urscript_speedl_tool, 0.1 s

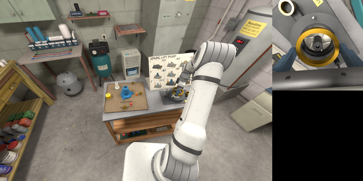R 368 633 582, 0 100 0, -48 0 -88, 92. Base. Camera 730, 0 74 67, 100 0 0

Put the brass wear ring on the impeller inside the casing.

speedl(in_tool([0.004, -0.003, 0.080, 0.00, 0.00, 0.00]), a=5)
rq_move(71)
set_base([0.000, 0.000, 0.00])
